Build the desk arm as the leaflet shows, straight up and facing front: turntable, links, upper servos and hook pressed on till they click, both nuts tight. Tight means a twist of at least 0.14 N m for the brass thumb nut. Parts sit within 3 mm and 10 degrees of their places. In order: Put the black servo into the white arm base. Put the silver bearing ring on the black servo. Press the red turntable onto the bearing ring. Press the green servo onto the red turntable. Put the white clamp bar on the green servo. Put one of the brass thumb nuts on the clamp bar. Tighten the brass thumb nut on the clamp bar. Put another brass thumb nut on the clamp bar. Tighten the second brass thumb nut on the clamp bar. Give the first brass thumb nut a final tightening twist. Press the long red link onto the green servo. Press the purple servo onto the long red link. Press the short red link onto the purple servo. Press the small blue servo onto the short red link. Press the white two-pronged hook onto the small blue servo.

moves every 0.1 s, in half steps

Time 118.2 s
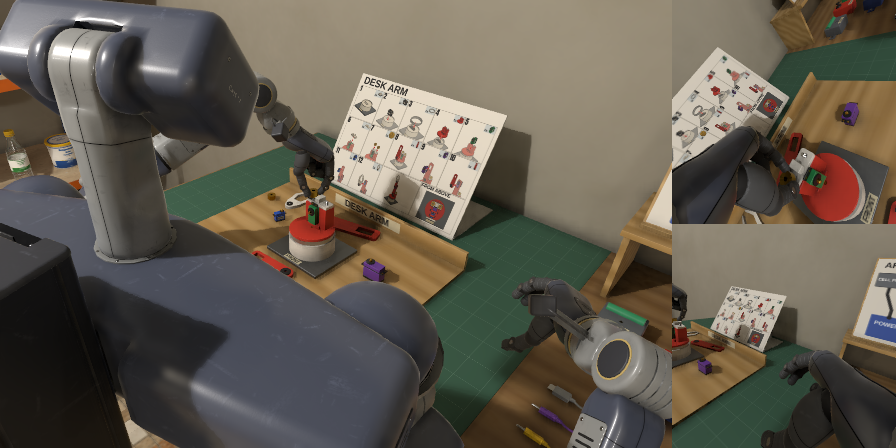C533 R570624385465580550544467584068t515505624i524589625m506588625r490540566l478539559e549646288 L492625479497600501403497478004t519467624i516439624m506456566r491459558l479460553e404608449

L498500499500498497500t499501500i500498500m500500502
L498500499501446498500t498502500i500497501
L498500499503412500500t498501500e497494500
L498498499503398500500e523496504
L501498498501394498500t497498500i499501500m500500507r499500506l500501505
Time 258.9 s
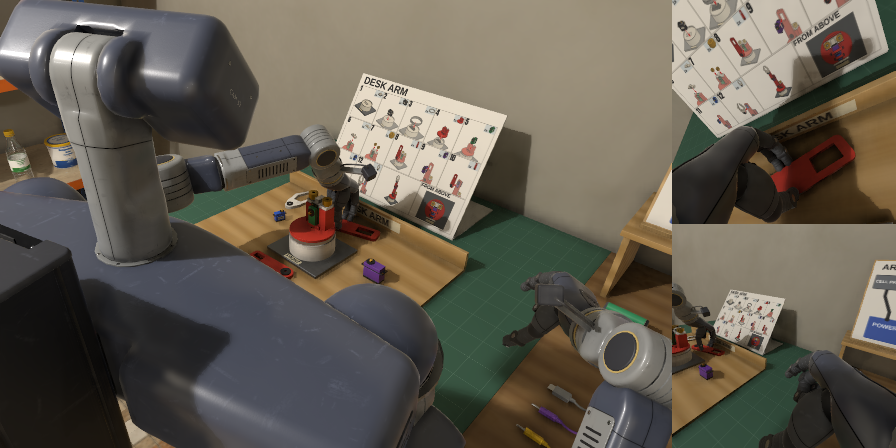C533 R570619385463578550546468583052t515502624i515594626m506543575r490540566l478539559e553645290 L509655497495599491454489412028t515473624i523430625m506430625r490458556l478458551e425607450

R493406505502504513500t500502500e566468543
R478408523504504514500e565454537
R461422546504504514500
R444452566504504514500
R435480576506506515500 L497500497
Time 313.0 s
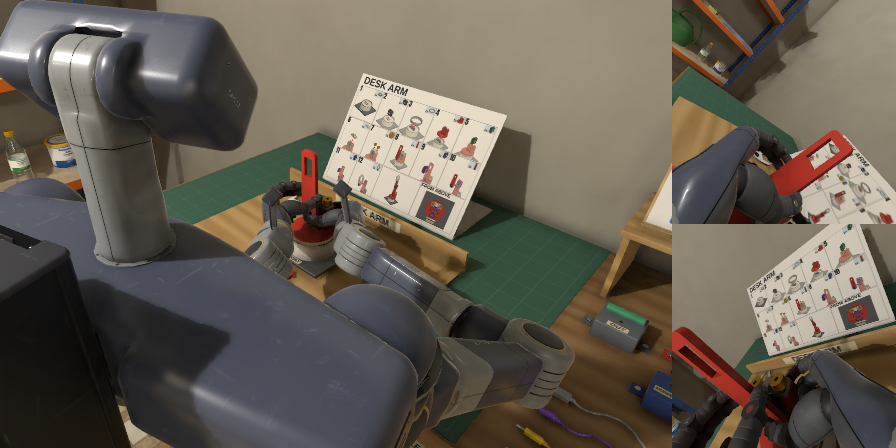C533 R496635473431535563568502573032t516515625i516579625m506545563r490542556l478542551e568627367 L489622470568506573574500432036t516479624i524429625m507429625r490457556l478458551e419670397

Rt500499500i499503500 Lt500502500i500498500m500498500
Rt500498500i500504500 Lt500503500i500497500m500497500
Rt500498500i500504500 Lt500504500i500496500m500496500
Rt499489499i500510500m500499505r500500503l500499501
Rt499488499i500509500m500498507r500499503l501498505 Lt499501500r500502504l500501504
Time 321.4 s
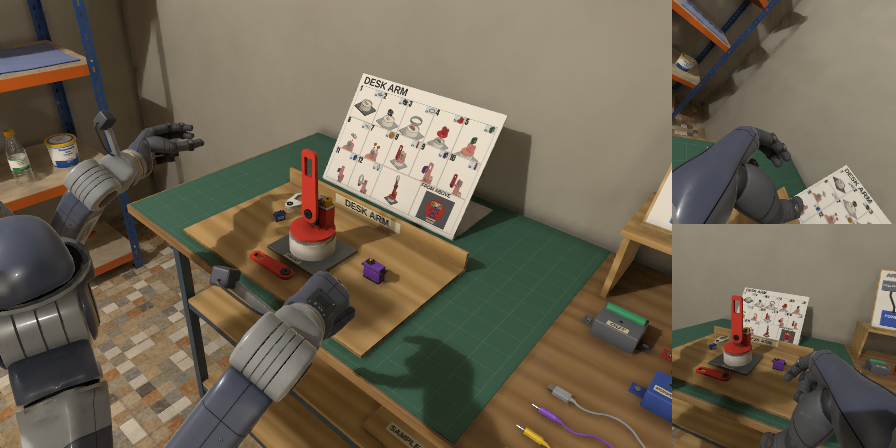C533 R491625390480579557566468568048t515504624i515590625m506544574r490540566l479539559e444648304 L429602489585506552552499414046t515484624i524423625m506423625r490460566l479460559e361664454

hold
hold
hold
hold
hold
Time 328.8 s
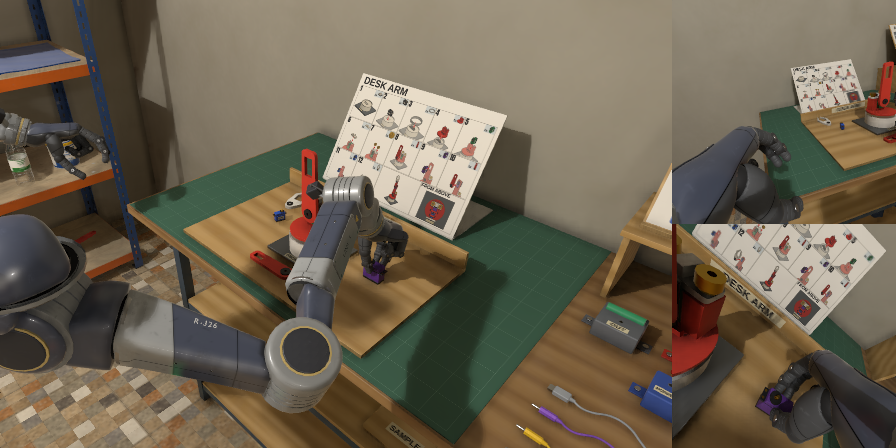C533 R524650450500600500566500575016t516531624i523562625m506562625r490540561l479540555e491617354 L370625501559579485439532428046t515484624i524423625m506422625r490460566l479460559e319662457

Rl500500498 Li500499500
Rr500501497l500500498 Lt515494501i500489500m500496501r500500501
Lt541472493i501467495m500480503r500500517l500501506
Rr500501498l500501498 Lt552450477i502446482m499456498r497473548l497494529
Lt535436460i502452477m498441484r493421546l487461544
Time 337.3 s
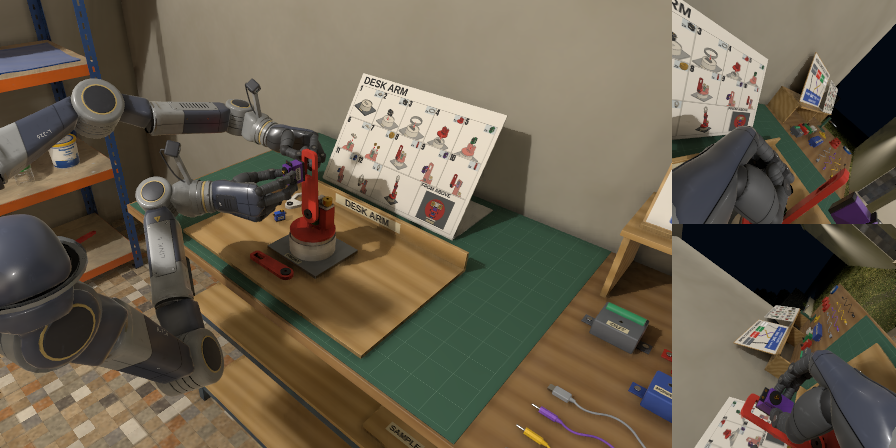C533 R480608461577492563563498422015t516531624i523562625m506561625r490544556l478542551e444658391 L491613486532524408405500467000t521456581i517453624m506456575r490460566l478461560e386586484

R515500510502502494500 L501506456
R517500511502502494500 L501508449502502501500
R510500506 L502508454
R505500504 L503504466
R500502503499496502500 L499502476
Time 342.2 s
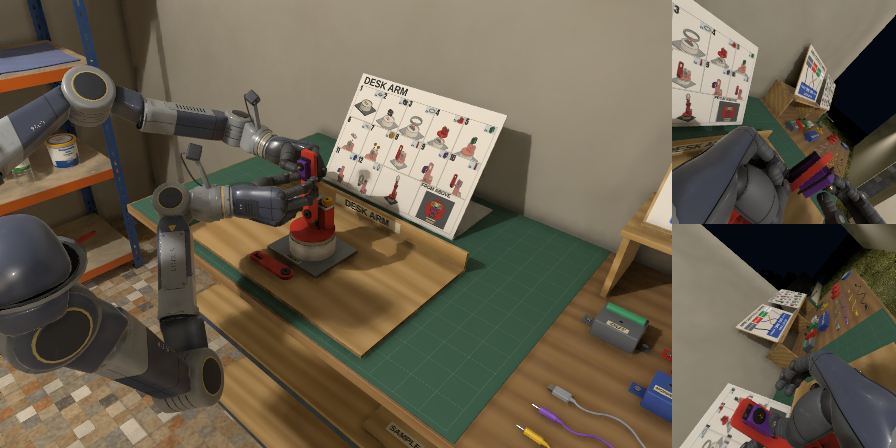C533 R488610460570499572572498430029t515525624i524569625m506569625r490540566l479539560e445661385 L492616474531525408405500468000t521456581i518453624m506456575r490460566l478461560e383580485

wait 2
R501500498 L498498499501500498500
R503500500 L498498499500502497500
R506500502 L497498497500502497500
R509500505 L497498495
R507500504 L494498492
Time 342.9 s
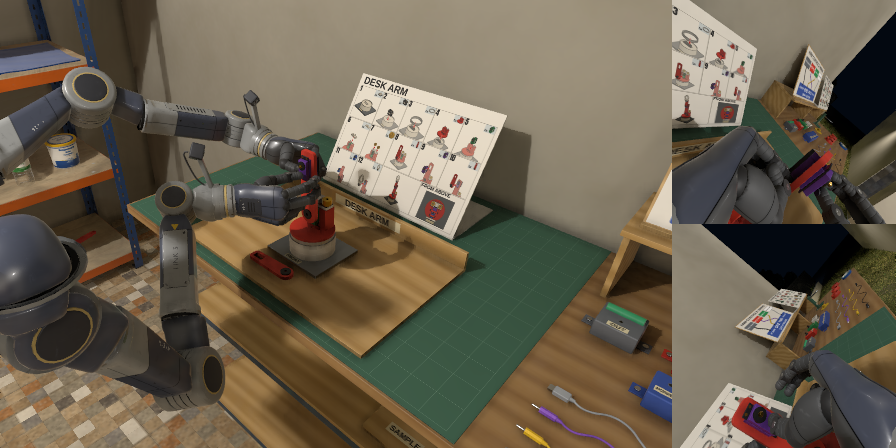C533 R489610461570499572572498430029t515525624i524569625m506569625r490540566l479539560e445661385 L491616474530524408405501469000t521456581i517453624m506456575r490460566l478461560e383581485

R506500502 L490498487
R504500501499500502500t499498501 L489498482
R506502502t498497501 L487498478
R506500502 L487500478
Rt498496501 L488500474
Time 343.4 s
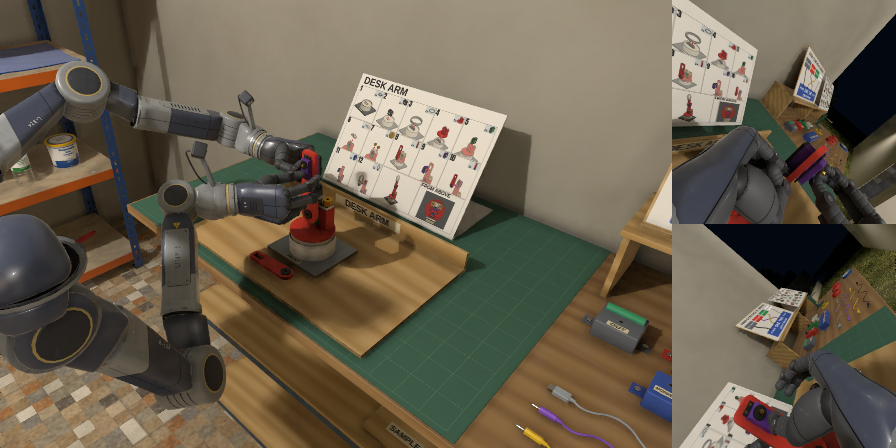C533 R490610462569500572572499431027t516527624i524569625m506569625r490540566l479539560e445661386 L489615474532524408405501468000t521456581i516444627m506456575r490460566l478461560e380579486

R507502504t498495501 Li501510497
L494502476i502512497
Rt497494501 Li502514496
Rt497493501 Li502516495
Li503519494
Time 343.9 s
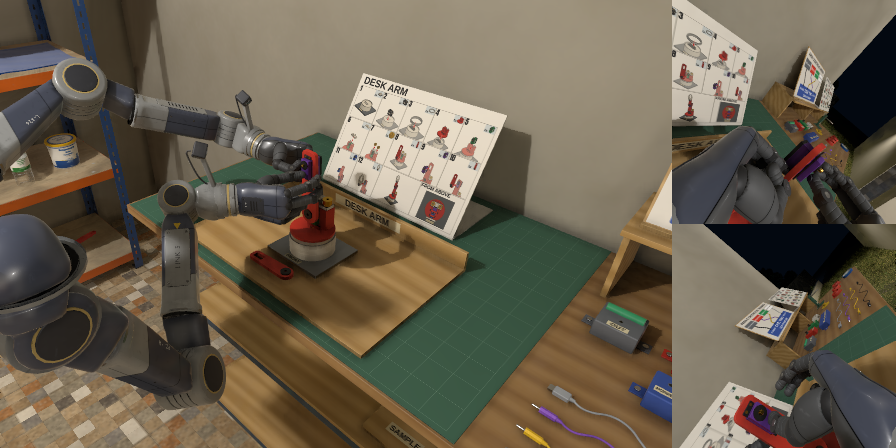C533 R490610462569500572572499431027t516527624i524569625m506569625r490540566l479539560e445661385 L488615473532524409406502467000t521456581i515441627m506456575r490460566l478461560e379578486

Li503520494
Rt497493501 Li504521493
L494502474i504522493
R508502506 L489502470
Rt497493502 Li501519493
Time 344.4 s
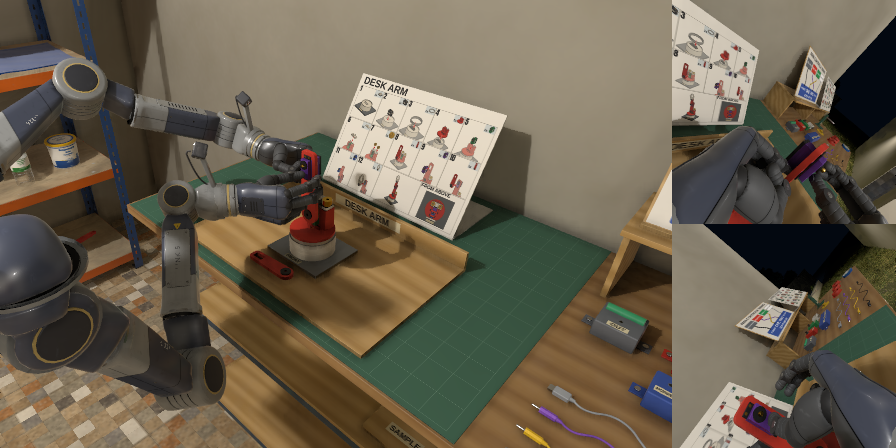C533 R490610461569499572572499431028t516526624i524569625m506569625r490540566l479539560e445661385 L488616473533525409406501466000t521456581i520442627m506456575r490460566l478461560e378578487

Li500523491
Rt496491502 Li500522492
R508502506 Li505528489
Li506529489
Li506531488
L495502472i507531487
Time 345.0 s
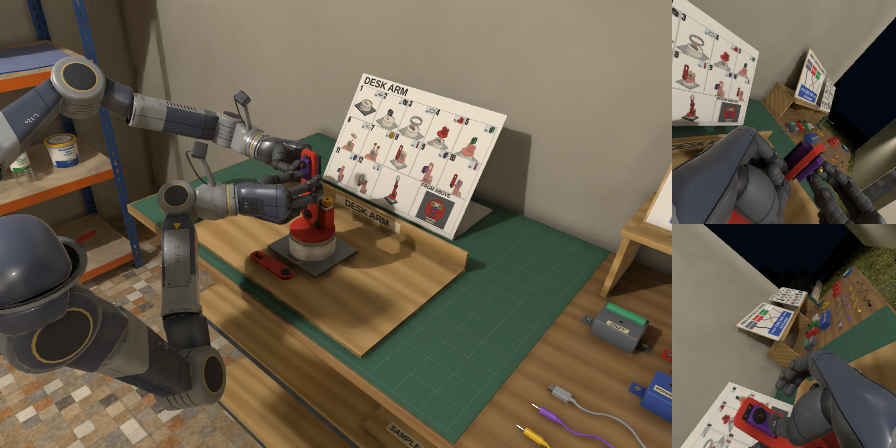C533 R490609461569499572572499431029t515525625i524569625m506569625r490540566l479539560e445661385 L488615473533525409406502466000t521456581i516443627m506456575r490460566l478461560e378577487

R505504504t497492501 L502502479i507532487
R502504501 L510502488i507531486
R500502500 L515500497i507530485
R500502500t497495500 L516498503i506525487
R497502495 L506496508i505520488
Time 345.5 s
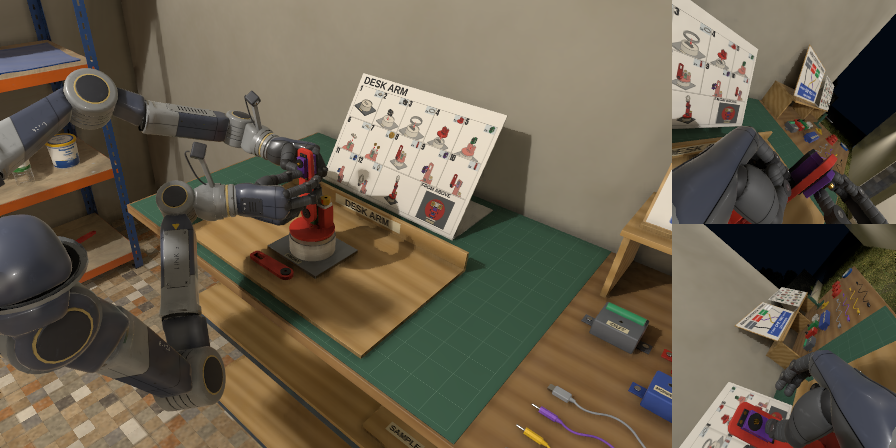C533 R489610461569500572572499431036t514518626i524569625m506569625r490540566l479539560e445661385 L492616475530524408405501469000t521457581i519463620m506456575r490460566l478461560e383582485

R492502491t497500499 L497490513
R483500483t499503499 L493490523i504512492
R478498473t502506499 L493492530i502506497
R475498471e498506487 L493492533i498491505
R473500470t502504500 L494492532i498488506
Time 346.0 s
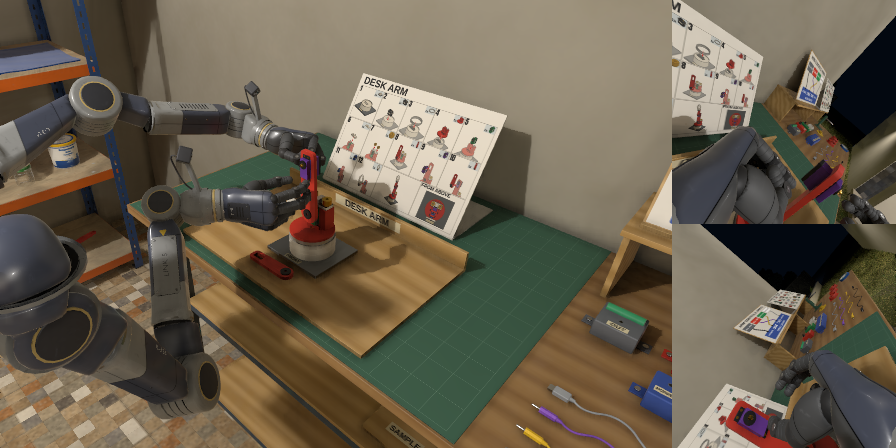C533 R484610456570500572572498430031t514523624i524569625m506569625r490540566l479539560e443663383 L491613484530524408405501469000t521458581i518459622m506456575r490460566l478461560e385585484

R484500479 L496496517i498491503
Li499495502
Li500498501
L498498493
Li500498501
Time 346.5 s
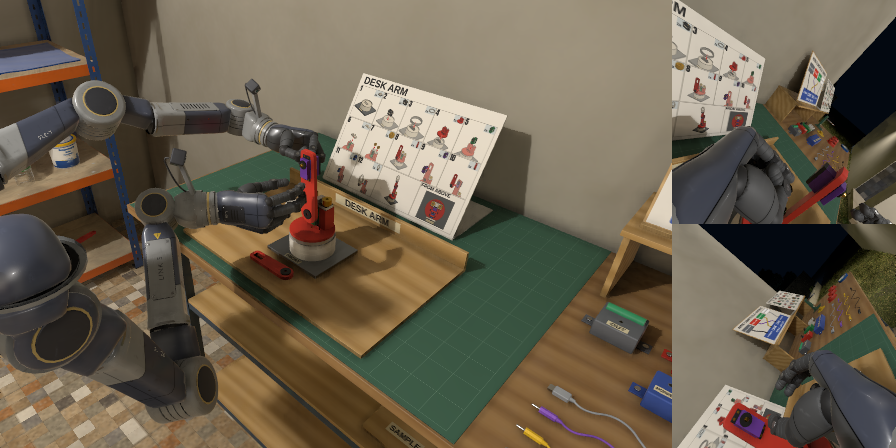C533 R483610454570500572572498430030t515524625i524569625m506569625r490540566l479539560e443663382 L491613486530524408405501469000t521456581i518453624m506456575r490460566l478461560e386587484

R500500497498500499500t500504500i500496500m500496500 L497496497
R497502497490500497500t501504499i500499500m500499500 L490490505490498497500
R497506497478500492500t501509498i500497499m500497499r500500498l500500498 L480482514477494491500
R496508499462498486500t500502500i500499500m500499500r499500500l501500500 L467470527463492485500
R493510499452494483500t500505499i500497499m500497499r500500499l500500499 L458458540453490478500
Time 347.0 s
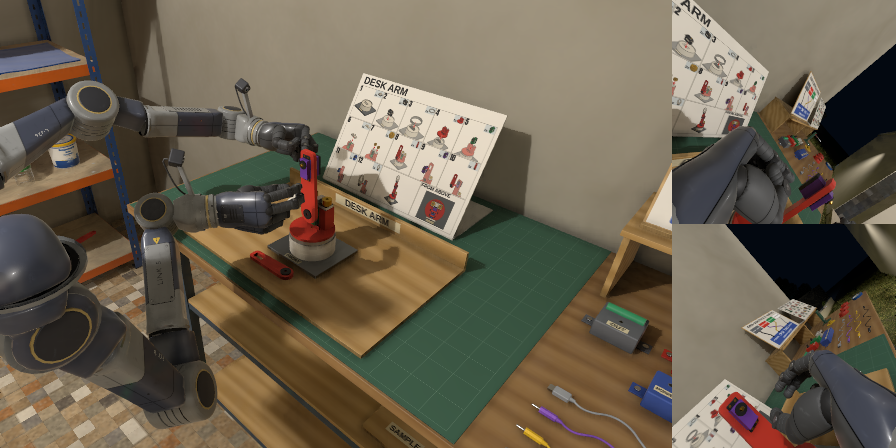C533 R482612454569511571572477434020t515531624i524566625m506566625r490540565l479539559e443664380 L486607491536501407407502464000t521456581i518453624m506456575r490460566l478461560e381589488

R493510499447492482500t501508498i499495499m500495499r500500497l500500497 L453452549450488476500
R494510498447490482500t500499500i500501500m500500501r500500501l500500501 L449450554450488473500
R494512498447488482500t500502500i500500501m500499500r500500501l500500501 L444448557450486473500
R494512500447486482500t499493502i501502501m500502501r500500502 L440452562451486474500
R494512500449484483500r500500501l500500501e502506473 L437452565454488471500
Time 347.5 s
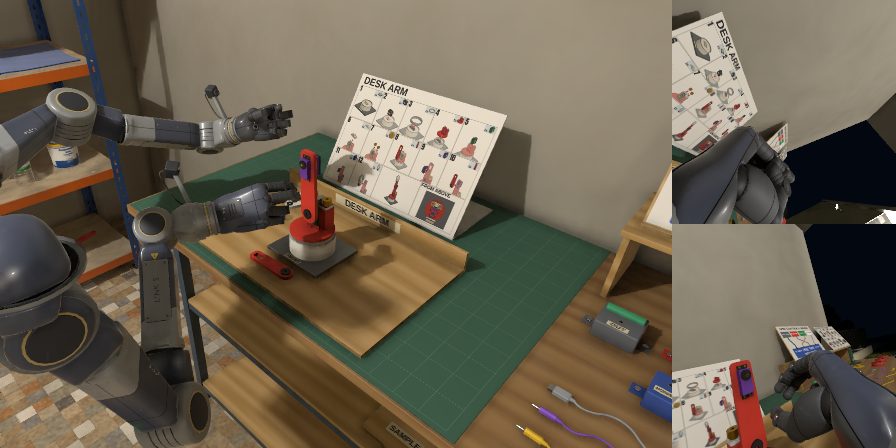C533 R480616455565535567569437465018t515532624i524564625m506564625r490540565l478539559e441667372 L471591509540449424413505451000t521456581i518453624m506456575r490460566l478461560e366596496

R496512499450480484500e504506474 L436458566454488471500
R496512499450478484500 L433462567456486471500
R494512500450476484500 L427464567458486472500
R494512500452474486500 L425470567459488471500
R494512500454472487500 L424474564461490472500
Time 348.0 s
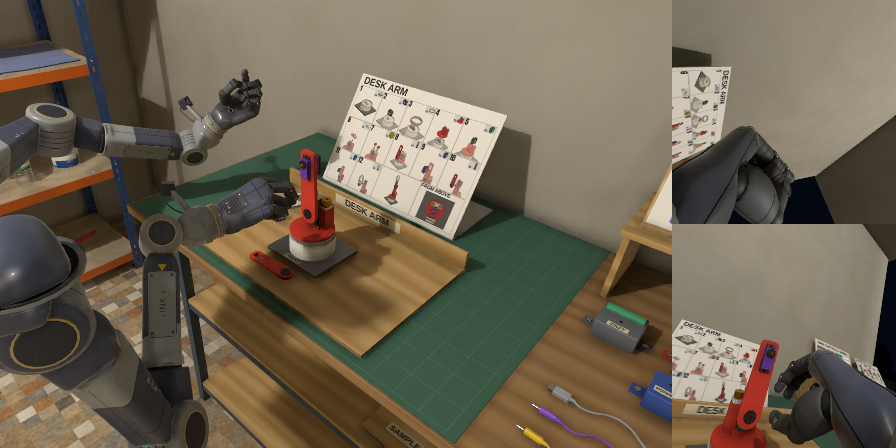C533 R478621455558556559561422514021t515529624i524565625m506565625r490540566l478539560e442669366 L450580530528414457422505438000t521456581i518453624m506456575r490460566l478461560e352604499

R494512500452470488500 L423480563461490472500
R496512499454468490500 L420482563462488470500
R496512499455466491500e548480496 L417488561463488469500
R494512500458462491500e559472498 L417494558463488469500
R494514500457460492500e562468501 L414500555463490469500
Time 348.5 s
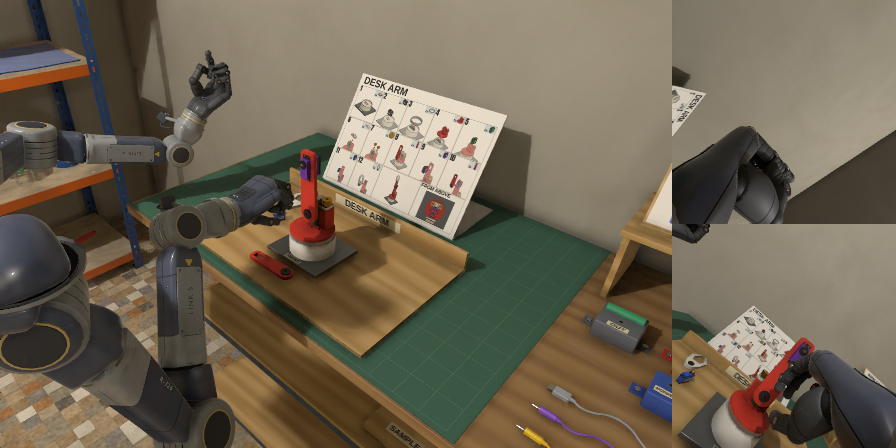C533 R476625456546574548540434563021t515529624i524565625m506565625r490540566l478539560e452664364 L427577550504400493430502428000t521456581i518453624m506456575r490460566l478461560e341613499

R494514500458460493500 L412504554465490470500
R496512502461458496500 L410508550465490467500
R496514502462458499500 L410514547465490467500
R496514502463456500500 L408520543466490466500
R496514502465454501500 L408524540464490465500
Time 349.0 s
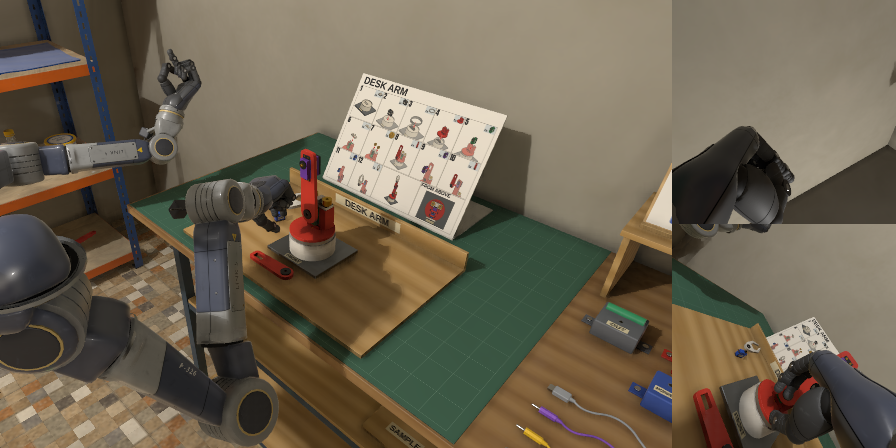C533 R475629456533589533506463593021t515529624i524565625m506565625r490540566l478539560e468653365 L400581565472407526437497422000t521456581i518453624m506456575r490460566l478461560e331623495

R494514500468454504500 L411530534464490465500
R494514500469452505500 L409536530466490463500
R496514502471450507500 L410542526466492460500e483530483
R496514502472450508500 L412546520464492459500e485526484
R496514502474450509500 L415550514464492456500
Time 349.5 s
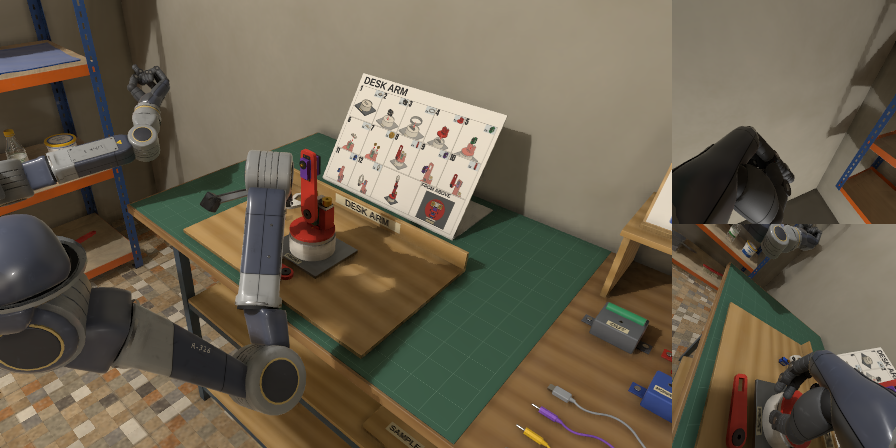C533 R473634457516597517462490592021t515529624i524565625m506565625r490540566l478539560e478641369 L373594575440438550442492419000t521456581i518453624m506456575r490460566l478461560e324632490

R496516502475450511500 L418556507465492455500
R496516502477450512500 L425558499465492455500
R497516500478452513500 L431560494465494455500
R497522500484460513500 L439560488466494453500
R497528500491472508500 L447560482468494452500
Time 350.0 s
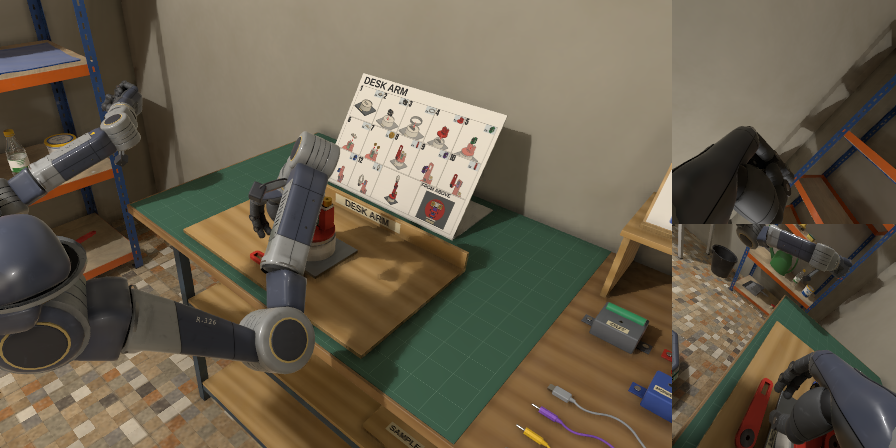C533 R472639457501600501427500569021t515529624i524565625m506565625r490540566l478539560e481631379 L353614574419489558443490419000t521456581i518453624m506456575r490460566l478461560e321642483

R498532499495486503500 L458558475469496453500e496520483
R497530497 L463556469469496453500e496518483
R497518497 L473554464470496451500e501520483
L481550460472498450500e504520483
L491546455472498450500e504520483
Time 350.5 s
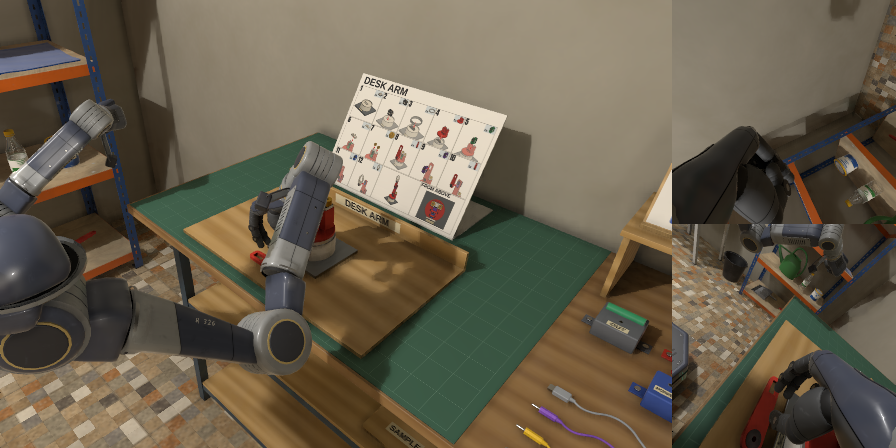C533 R471644458500600500425500566021t515529624i524565625m506565625r490540566l478539560e480633379 L346631565426543552441495420000t521456581i518453624m506456575r490460566l478461560e320648477

L497540451472498450500
L504534449473500448500
L511528444473502448500
L516520440473502448500
L521512439473504448500
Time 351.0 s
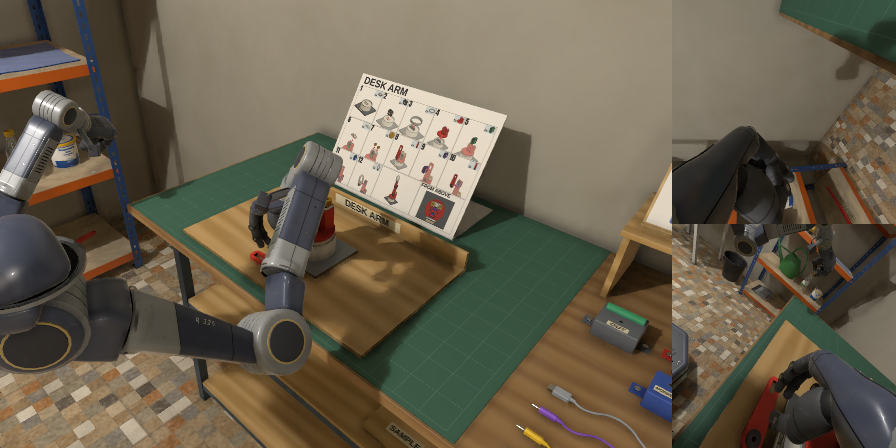C533 R471644458500600500425500566021t515529624i524565625m506565625r490540566l478539560e480633379 L350641550459584536439504421000t521456581i518453624m506456575r490460566l478461560e322654471

L524504434476504448500
L527496431476506448500
L531490429476508448500e505510488
L532482425476508448500
L530476421475510450500
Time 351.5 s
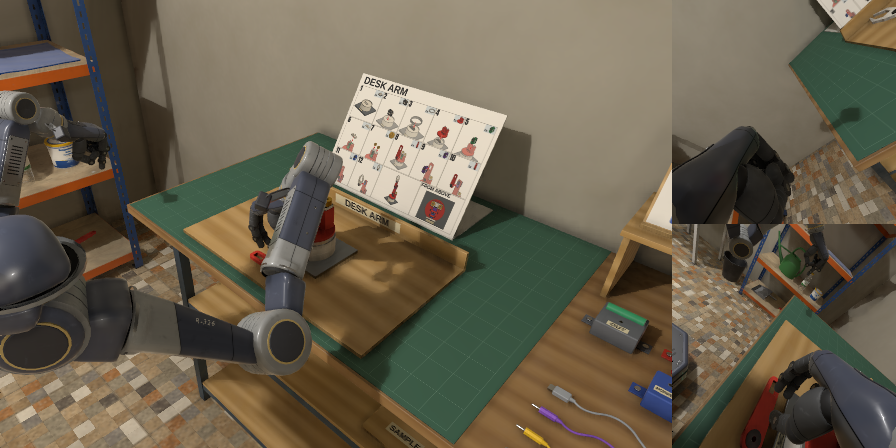C533 R471644458500600500425500566021t515529624i524565625m506565625r490540566l478539560e480633379 L360639529508598516439517423000t521456581i518453624m506456575r490460566l478461560e324658466

L529468420476512448500
L527462418476514448500
L524460416476516451500e491510477
L518462423479514456500e474508472
L512466437483512465500e472508474
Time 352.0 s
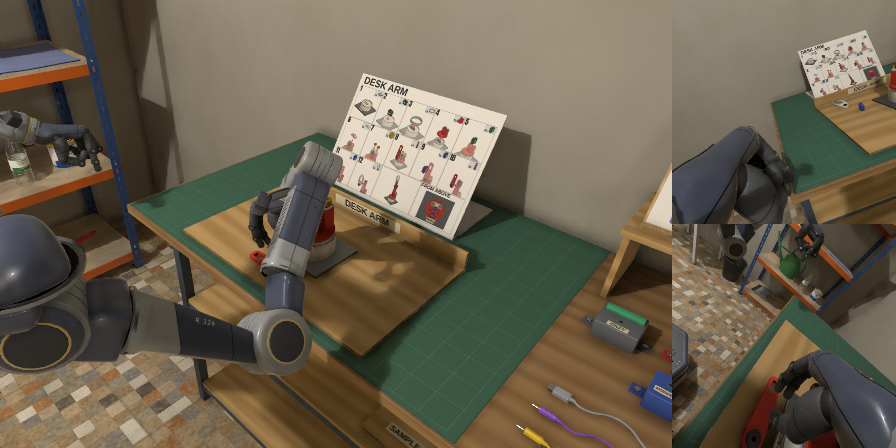C533 R471644457500600500425500566021t515529624i524565625m506565625r490540566l478539560e480633379 L368629507550586493439529426000t521456581i518453624m506456575r490460566l478461560e323662460

L509472452488512474500e480504480
L504482467491508482500e490502487
L503492481495504490500
L501496493
hold
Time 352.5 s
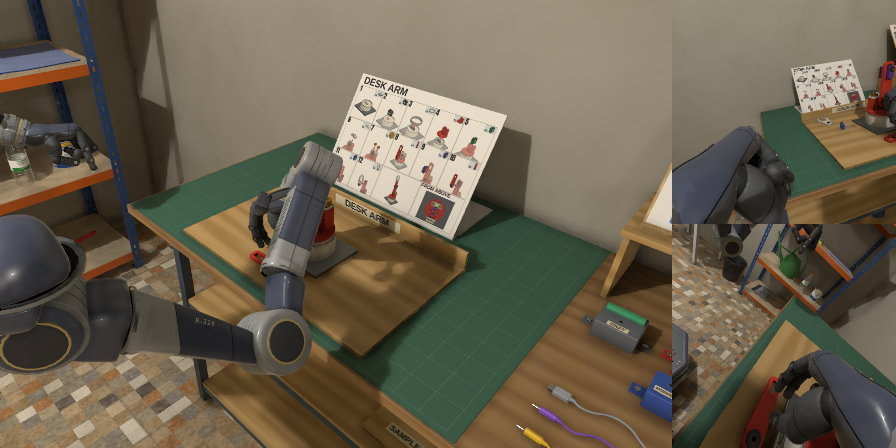C533 R471644458500600500425500566021t515529624i524565625m506565625r490540566l478539560e480633379 L369625501559579486439533428000t521456581i518453624m506456575r490460566l478461560e320663456

hold
hold
hold
R503510497502500501500
R504522498
R503528497
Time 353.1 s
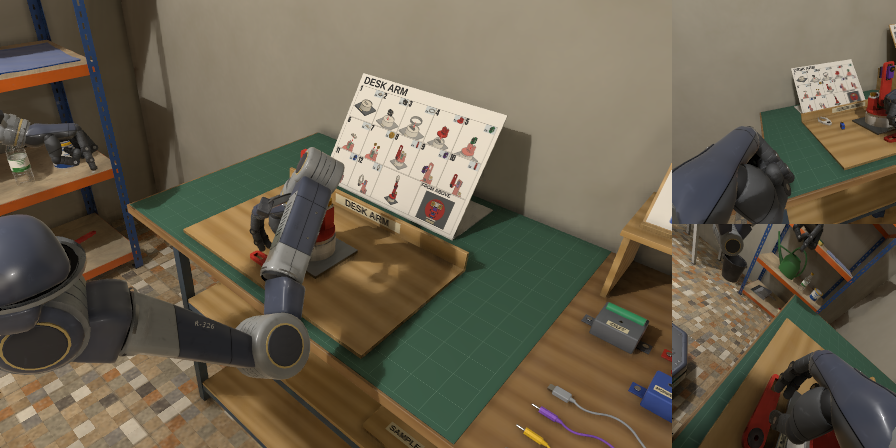C533 R472648458500600500425499566021t515529624i524565625m506565625r490540566l478539560e479635379 L369626501559579486439532428000t521456581i518453624m506456575r490460566l478461560e320663457

R503528497
R500528497
R500524497
R500518497
R500512497
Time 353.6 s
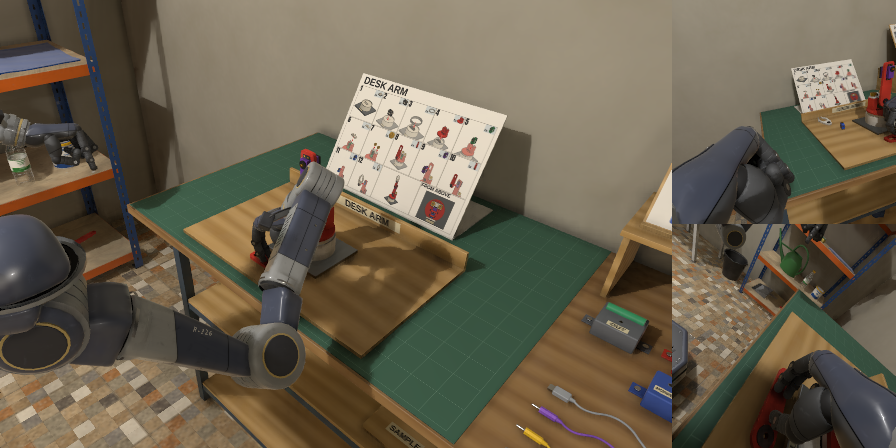C533 R472654458500600500425499566021t515529624i524565625m506565625r490540566l478539560e478638377 L369625501559579486439532428000t521456581i518453624m506456575r490460566l478461560e320663457

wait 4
R500506497
hold
hold
Rt501500500
R498508499
hold
hold
R500508497
R500510497e501500496
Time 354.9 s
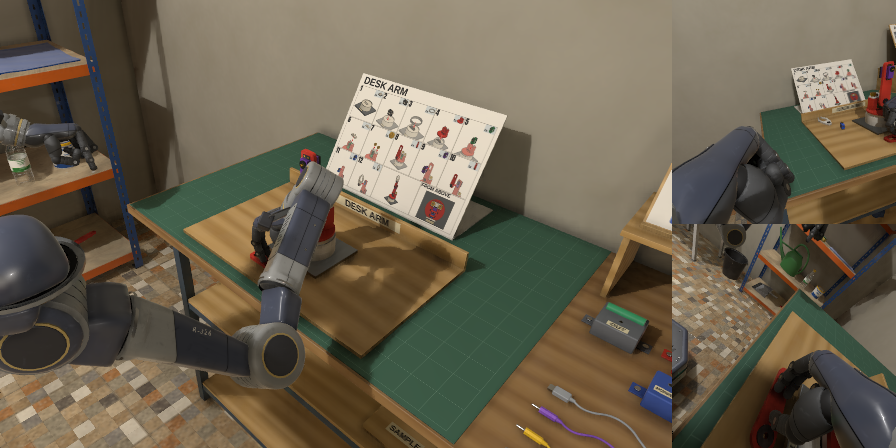C533 R472654458500600500425500566021t515529624i524565625m506565625r490540566l478539560e478638377 L369625501559579486439532428000t521456581i518453624m506456575r490460566l478461560e320663457

hold
hold
R500508497t501500501
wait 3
R491508489
R483508483
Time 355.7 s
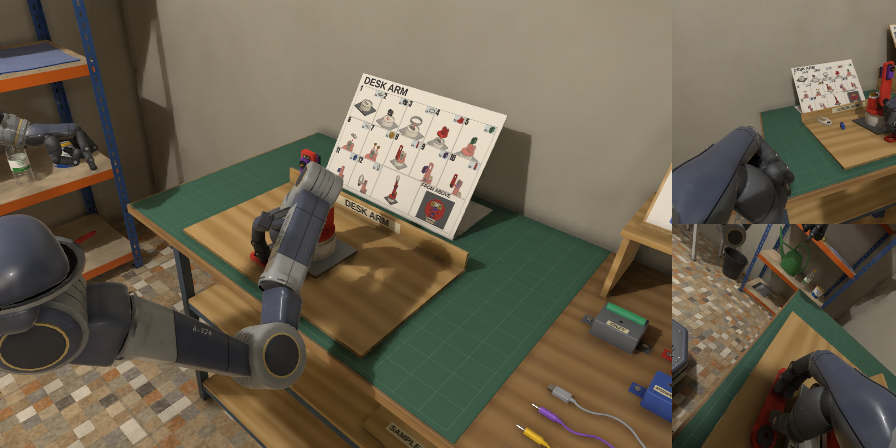C533 R472654457500600500425500566021t513529625i524565625m506565625r490540566l478539560e478638376 L369626501559579486439532428000t521456581i518453624m506456575r490460566l478461560e320663457

R480508480
R481508479t504500500
R484508481t505500500
R489508485
Rt506499500
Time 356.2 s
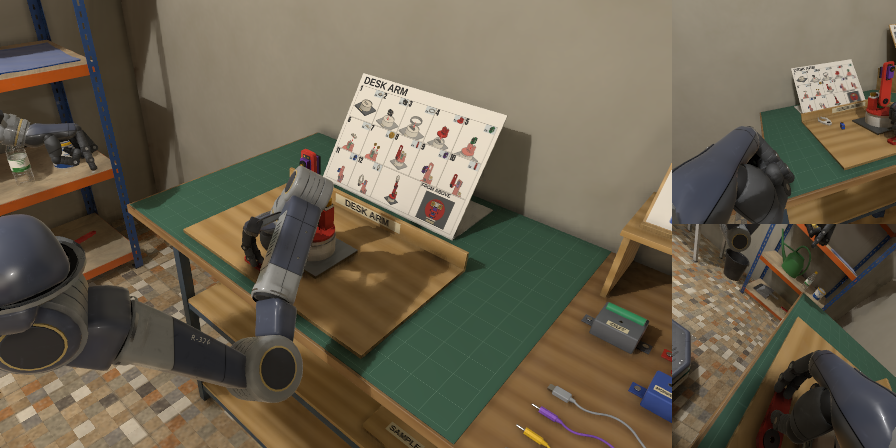C533 R468654453500600501425500566020t513530624i524565625m506565625r490540566l478539560e477641373 L369625501559579486439532428000t521456581i518453624m506456575r490460566l478461560e320663457

hold
hold
Rt503498501
Rt501498501
R501506498
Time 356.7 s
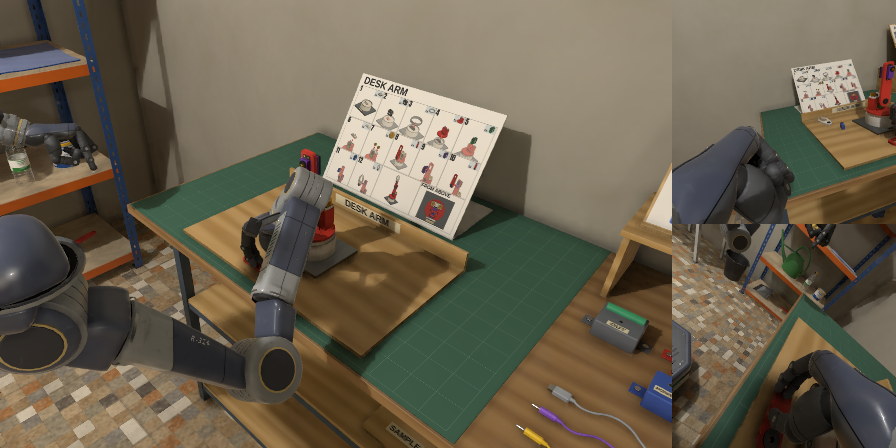C533 R467654453500600501425500566020t517530624i524565625m506565625r490540566l478539560e477641373 L369625501559579486439532428000t521456581i518453624m506456575r490460566l478461560e320663457

R503504500t501497501
R504498501t500497501
R504486498t498497501
R501468496
R498448496t498501499
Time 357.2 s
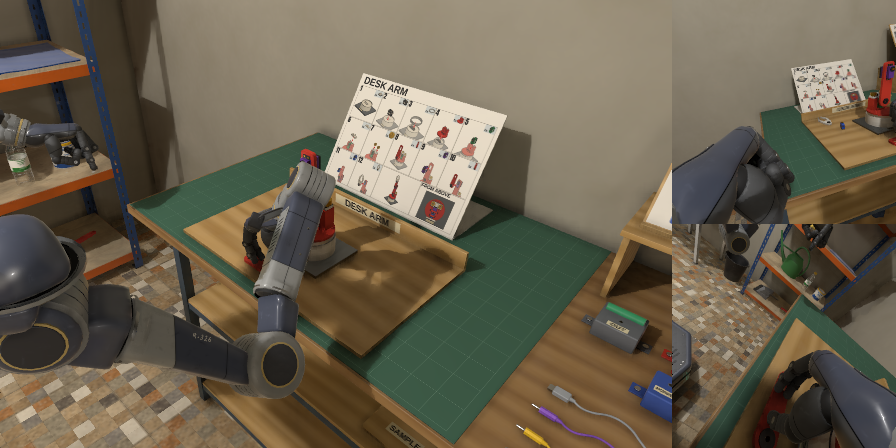C533 R468651454500600500425500566023t517527625i524565625m506565625r490540566l478539560e478639375 L369626501559579486439532428000t521456581i518453624m506456575r490460566l478461560e320663457

R498452499
hold
R500496497
hold
hold
Lt500500501i499496501
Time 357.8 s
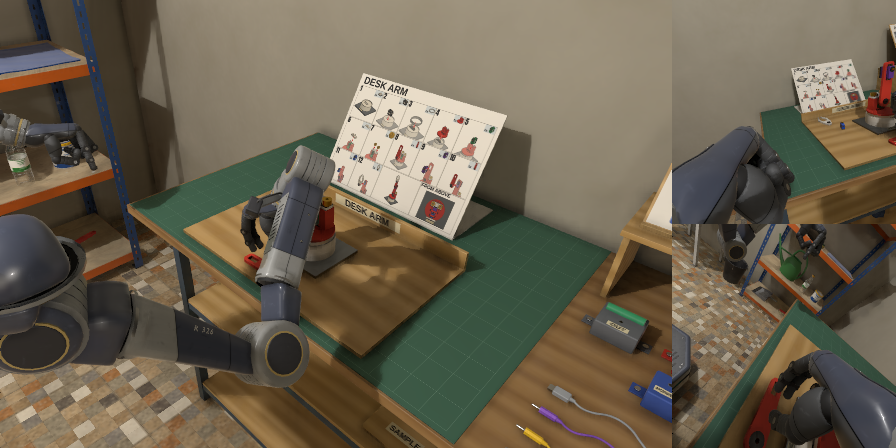C533 R468644454500600500425500566021t516529624i524565625m506565625r490540566l478539560e479636376 L369625501559579486439532428000t521456581i518453624m506456575r490460566l478461560e320663457

Lt499501515i499482504m499499511
Lt497517537i500463504m498487533
Lt495545541i504454502m499457547
Lt496551526i505462498m501443537l501500500
Lt497539506i506473495m502454516
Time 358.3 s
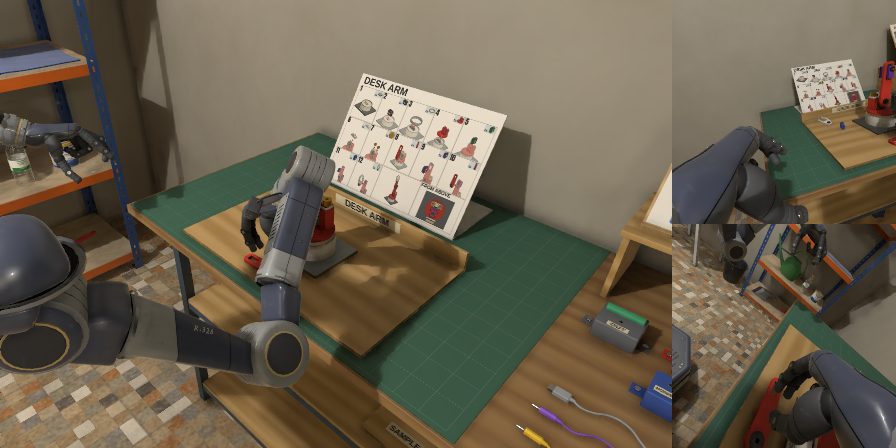C533 R468644454500600500425500566021t516529624i524565625m506565625r490540566l478539560e479636376 L369626501559579486439532428080t516501625i521404627m505409626r490460566l478461560e320663457

Lt499518497m502475501
hold
hold
Lm500499500
Lt501501500
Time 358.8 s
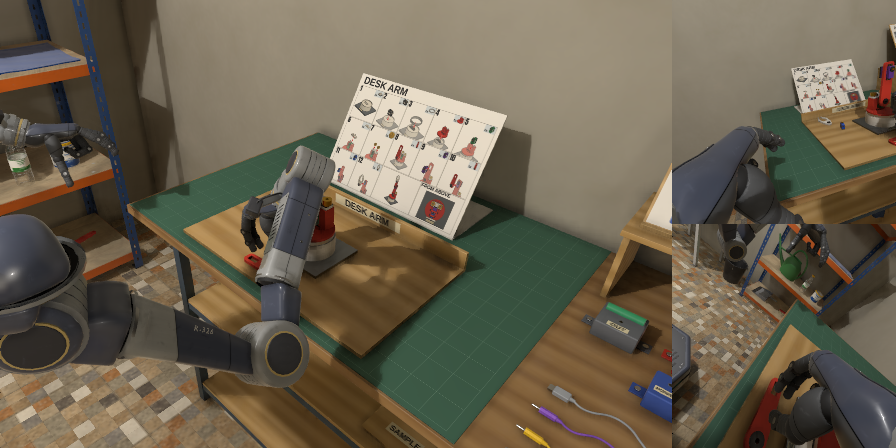C533 R468644454500600500425500566021t516529624i524565625m506565625r490540566l478539560e479636376 L369626501559579486439532428096t515512623i524394624m507394625r490460566l479461560e320663457

R501498496 L500498497t500494502i500504501m500503500
R511498483502510504500 L500478497500500503500t499485502i500514501m500511500e479484519
R526496469502522507500 L503454497500500506500t499485501i500515501m500512500e451460540
R538490449502534513500 L516428493501498511500t500489500i500512500m500512500e434430565
R548486431503546518500e494530432 L534410487501498514500t500491499i500511500m500512500e433398585
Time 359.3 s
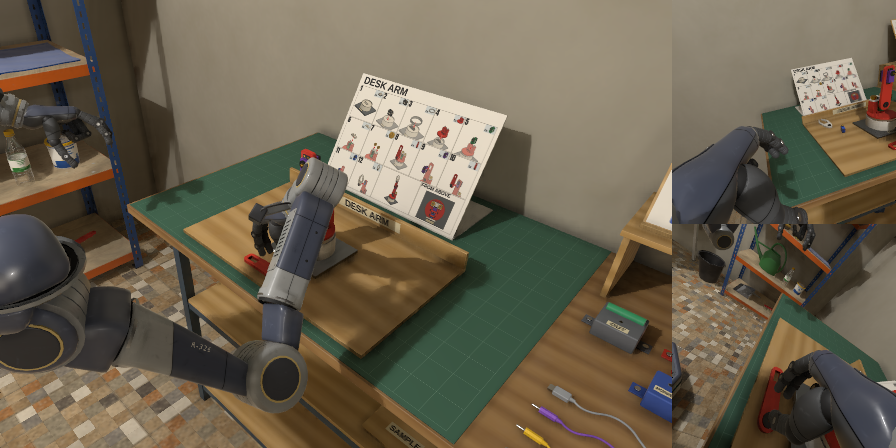C533 R474643446493600503440493580021t516529624i524565625m506565625r490540566l478539560e479640370 L371614501554583486437529427071t515495625i524412625m507408625r490460566l479461560e311654465

R553486422506552521500e488534427 L565426479501500514500t500488500i500511500m500512500e463398584
R550484419506552521500e480536431 L593458474500500516500t500487500i500511500m500512500e508416580
R544482417507552522500 L608482471503498515500t500488500i500510500m500512500e542428575
R539480417507552522500 L614492468503498515500t500497500i500505500m500505500e558434570
R531478417509550521500 L614496468501498514500t500498500i500504500m500505500e571432565
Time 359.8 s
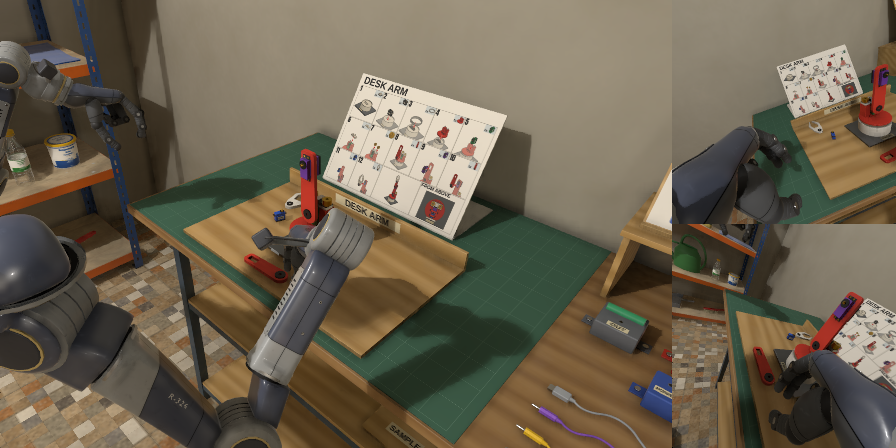C533 R486637424477596518490479597021t516529624i524565625m506565625r490540566l478539560e472650350 L398605494540591487434519427041t515481625i524426626m507424625r490460566l479461560e313630487

R527478415509550521500 L612498469503498515500t500501500m500501500
R523476414512550520500 L612498469503498515500t500494499i500504499m500504499r500500499l500500499
R519476416514550520500 L614498468503498515500t500499500i500501500m500501500l501500500
R513476417514550520500 L614500468503498515500t500493499i500503499m500504499r500500499l500500499
R507474417514550520500 L612502467503498515500t500501500i500498500m500501500r500500501l500500501e613440509
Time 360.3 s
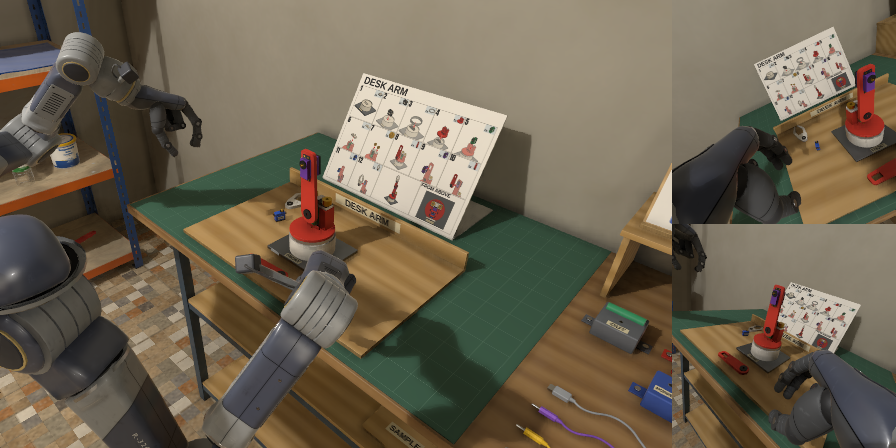C533 R491630402474587543541470586021t516529624i524565625m506565625r490540566l478539560e460659340 L429605486525596489433510426032t515477624i524430625m506428625r490460566l479461559e340610499

R504476427514544517500 L608512463504498514500t500501500e609448495
R499480442512534513500 L603526456504498514500m500499501e605462484
R497486458509526508500 L591544449503498515500e599482476
R499492470506518505500 L578562443503498515500e586500473
R499496483505510504500 L567574439503498515500e580508468
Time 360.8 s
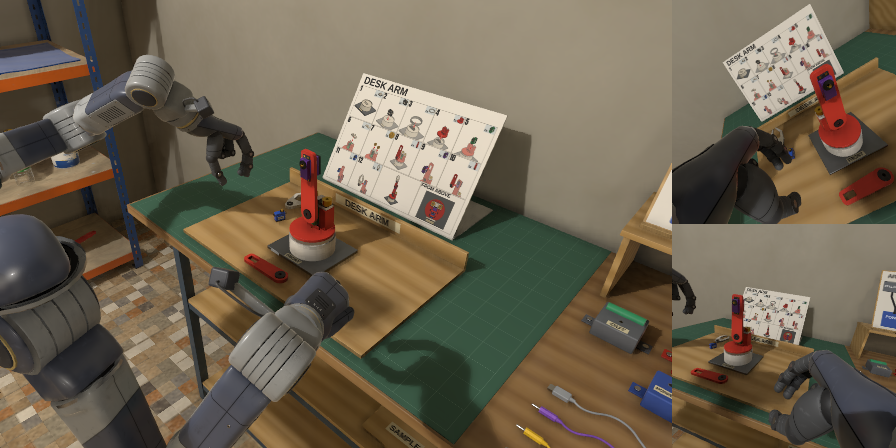C533 R492626390480579558566467568021t516529624i524565625m506565625r490540566l478539560e451663337 L454617473511599492434501425036t515479624i524427625m507428625r490460567l478461560e368600495

R498498493 L561578437503498515500e575512464
L556580437503498515500
L553580437503500515500
L542576447502500513500
L530566462502498507500
